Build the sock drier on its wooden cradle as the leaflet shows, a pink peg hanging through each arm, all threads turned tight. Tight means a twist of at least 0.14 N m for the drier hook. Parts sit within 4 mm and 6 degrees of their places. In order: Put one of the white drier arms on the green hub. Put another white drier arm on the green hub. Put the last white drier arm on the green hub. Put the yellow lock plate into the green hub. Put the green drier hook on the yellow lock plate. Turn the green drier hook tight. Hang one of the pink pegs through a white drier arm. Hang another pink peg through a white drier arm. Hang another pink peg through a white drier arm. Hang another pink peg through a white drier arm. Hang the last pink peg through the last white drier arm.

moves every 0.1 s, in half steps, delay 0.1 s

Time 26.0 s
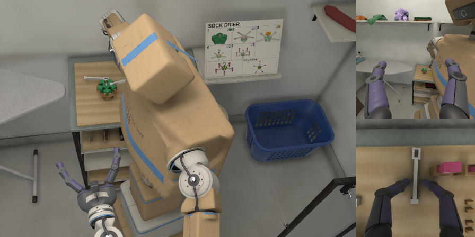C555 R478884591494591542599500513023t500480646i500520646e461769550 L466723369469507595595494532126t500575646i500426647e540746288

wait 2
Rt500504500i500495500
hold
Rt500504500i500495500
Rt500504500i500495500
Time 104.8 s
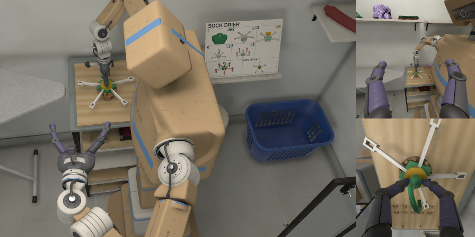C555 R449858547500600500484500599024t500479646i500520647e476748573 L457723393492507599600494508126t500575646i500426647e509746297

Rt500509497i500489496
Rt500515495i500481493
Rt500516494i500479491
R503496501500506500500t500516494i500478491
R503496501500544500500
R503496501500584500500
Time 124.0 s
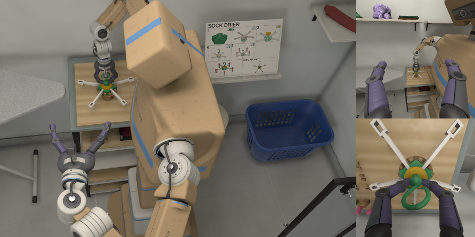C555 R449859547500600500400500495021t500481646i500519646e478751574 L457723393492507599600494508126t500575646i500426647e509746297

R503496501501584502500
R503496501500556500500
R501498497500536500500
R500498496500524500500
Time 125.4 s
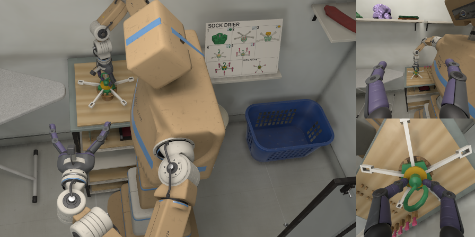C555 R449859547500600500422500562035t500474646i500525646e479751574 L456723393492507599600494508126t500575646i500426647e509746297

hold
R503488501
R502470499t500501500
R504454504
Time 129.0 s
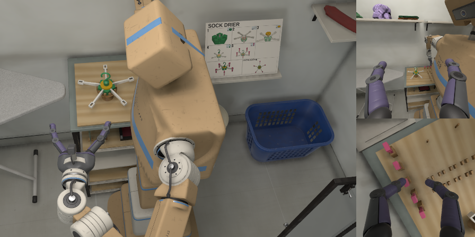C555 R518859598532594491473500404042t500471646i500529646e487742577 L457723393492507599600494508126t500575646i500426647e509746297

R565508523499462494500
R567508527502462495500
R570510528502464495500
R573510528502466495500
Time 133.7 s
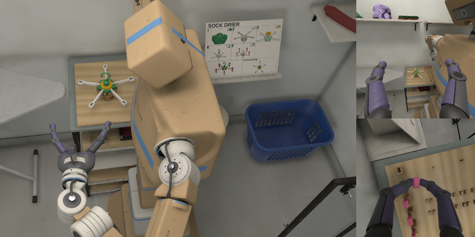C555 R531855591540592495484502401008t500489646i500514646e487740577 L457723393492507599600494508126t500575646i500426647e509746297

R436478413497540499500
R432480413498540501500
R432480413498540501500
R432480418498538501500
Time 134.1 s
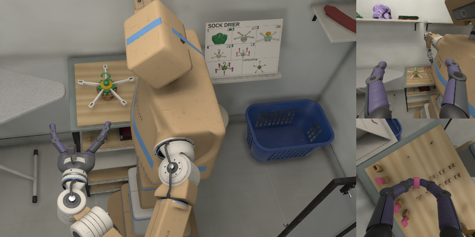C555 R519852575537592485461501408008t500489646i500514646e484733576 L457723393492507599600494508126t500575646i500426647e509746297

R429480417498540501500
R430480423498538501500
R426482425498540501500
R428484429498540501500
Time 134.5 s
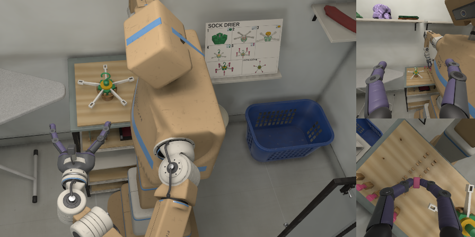C555 R504848558531592475436501423008t500489646i500514646e483727576 L457723393492507599600494508126t500575646i500426647e509746297

R430484432498538501500
R429484435498538501500
R430486441500538500500
R429486444500540500500
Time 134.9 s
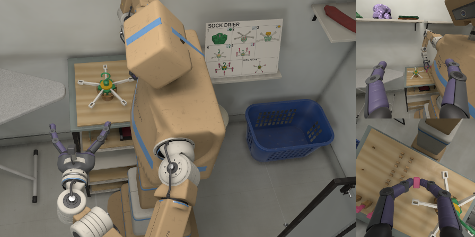C555 R488845544523592467418500443008t500489646i500514646e483726575 L457723393492507599600494508126t500575646i500426647e509746297

R428488446498540501500
R430490450498540501500
R429490453498540501500
R433492460498538501500
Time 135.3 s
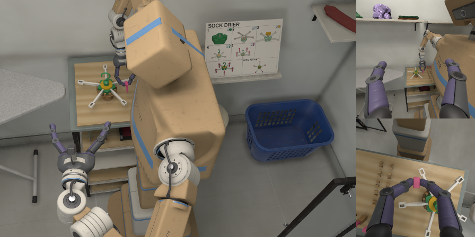C555 R471843532512592462404501472008t500489646i500514646e483729576 L457723393492507599600494508126t500575646i500426647e509746297

R432494463500540500500
R433496469501540502500
R434496471501540502500
R436500476501540502500
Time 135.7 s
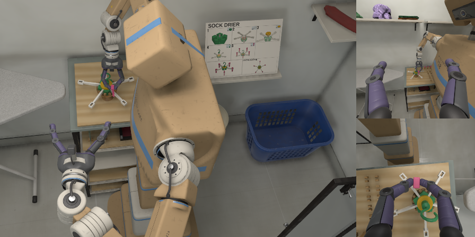C555 R458843526501592460400500497008t500489646i500514646e482732576 L457723393492507599600494508126t500575646i500426647e509746297

R436504479499538503500
R439508481498538501500
R442510482500538500500
R452514484501534502500
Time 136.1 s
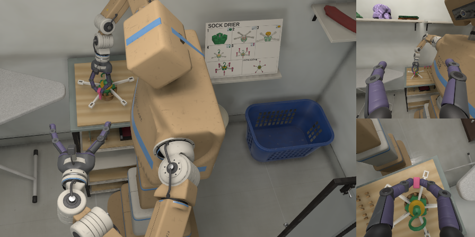C555 R444844522490591461403501525008t500489646i500514646e481740576 L457723393492507599600494508126t500575646i500426647e509746297

R460516487501528502500
R471514488501520502500
R484510490501514502500
R495504494
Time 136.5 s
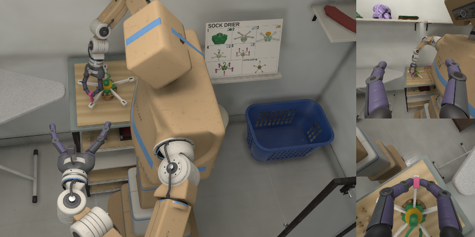C555 R435848519483592463409500542008t500489646i500514646e479747574 L457723393492507599600494508126t500575646i500426647e509746297

hold
hold
hold
R504506500501500502500
R506514499502500504500
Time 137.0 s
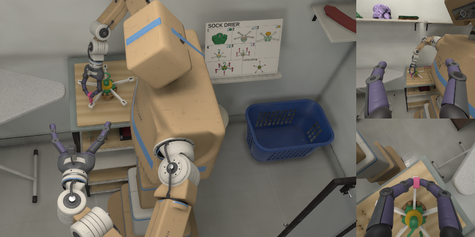C555 R435848519482592464410499544008t500489646i500514646e479749574 L457723393492507599600494508126t500575646i500426647e509746297

R506516499502500504500
R504514498
R502514499
R503514501
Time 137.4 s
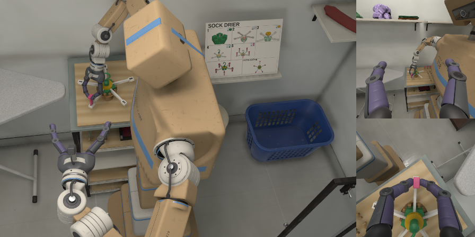C555 R435852518480591465410498544008t500489646i500514646e479751574 L457723393492507599600494508126t500575646i500426647e509746297

R504518500
R502520499
R502524499
R502526499t500512495i500480491e494520492
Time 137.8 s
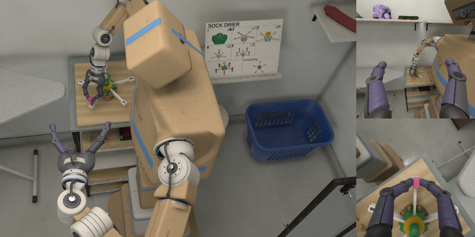C555 R435856518480592465410498544008t500489646i500514646e479754573 L457723393492507599600494508126t500575646i500426647e509746297

R502528499e494520492
R502528499
R503522501
R503516501
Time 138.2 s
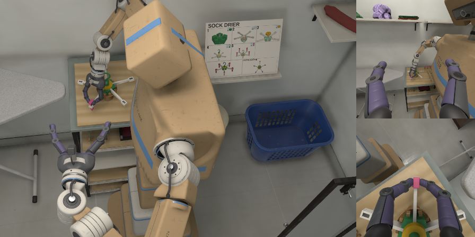C555 R435863518480591465410498544008t500489646i500514646e478759571 L457723393492507599600494508126t500575646i500426647e509746297

R503508501
hold
hold
R502498499
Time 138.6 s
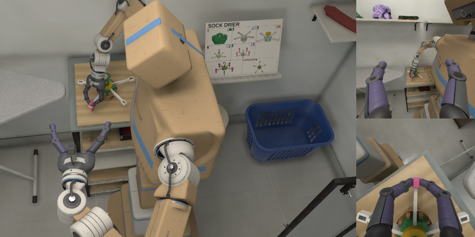C555 R435865518480592465410498544008t500489646i500514646e478761570 L457723393492507599600494508126t500575646i500426647e509746297

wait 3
Rt500509496i500485493
Rt500503499i500495498
Rt500499500i500501500
Rt500497500i500503500
Rt500495500i500505500
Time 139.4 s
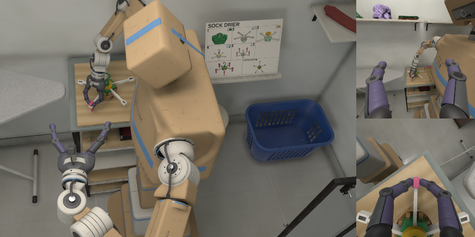C555 R435865518480592465410498544013t500487646i500516646e478761570 L457723393492507599600494508126t500575646i500426647e509746297

Rt500488500i500510500
Rt500491500i500506500
hold
R502494499
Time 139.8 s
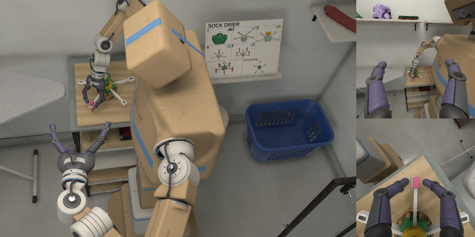C555 R435865518480592465410498544030t500477646i500523646e478761570 L457723393492507599600494508126t500575646i500426647e509746297

R503482501500498500500
R504468500500494500500
R509460500500482500500
R514458497500472500500
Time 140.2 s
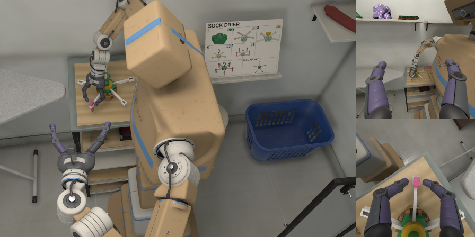C555 R436861518482592464409498541030t500476646i500523646e478759571 L457723393492507599600494508126t500575646i500426647e509746297

R520460499500466500500
R528464502500462500500
R531468504499462498500
R535470507499460498500
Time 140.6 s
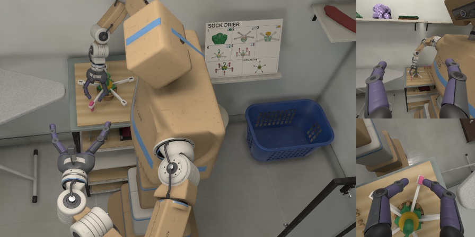C555 R440853518491592461401497517030t500476646i500523646e478752573 L457723393492507599600494508126t500575646i500426647e509746297

R535474512499460498500
R537476515500460500500
R537480520500462500500
R539482523499462498500
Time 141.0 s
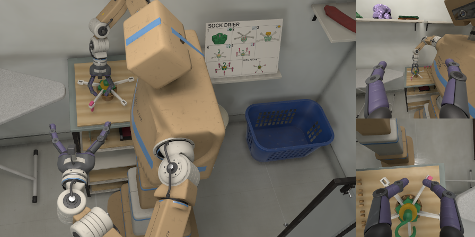C555 R448848522504592460401497485030t500476646i500523646e479746574 L457723393492507599600494508126t500575646i500426647e509746297

R539486525499462498500
R539488528499462498500
R539490532502462499500
R539492537502462499500
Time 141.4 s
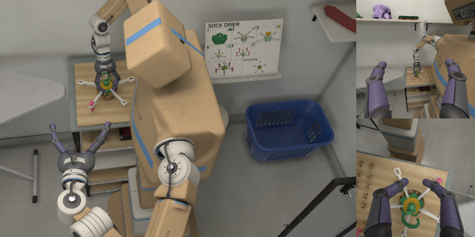C555 R455846527514591462408498462030t500476646i500523646e479744575 L457723393492507599600494508126t500575646i500426647e509746297

R540496540499462498500
R538498544499462498500
R538498548502462499500
R539500550502462499500
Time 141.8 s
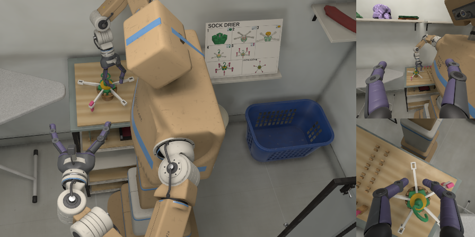C555 R464845537525591468424498435030t500476646i500523646e480741575 L457723393492507599600494508126t500575646i500426647e509746297

R538504553502460499500
R538506557500462500500
R538510562500460500500
R537510564502462499500
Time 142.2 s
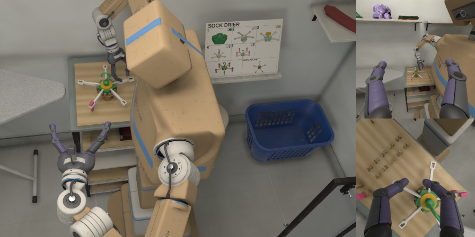C555 R471847548532591475442498419030t500476646i500523646e481740576 L457723393492507599600494508126t500575646i500426647e509746297

R536512567502462499500
R536516571502462499500
R536520576502460499500
R532520578501460502500
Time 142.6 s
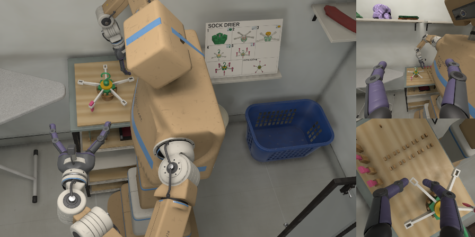C555 R478850563538591485466499406030t500476646i500523646e481740576 L457723393492507599600494508126t500575646i500426647e509746297

R531522580501462502500
R529526584503462501500
R528530587503462501500
R523532587503462501500
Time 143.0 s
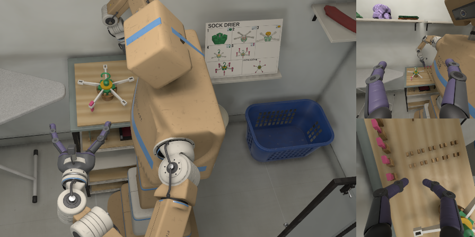C555 R484856581541591497494499400030t500476646i500523646e481743576 L457723393492507599600494508126t500575646i500426647e509746297

R519530578503466501500
R513528565503472501500
R508522547503478501500
R505514529503486501500
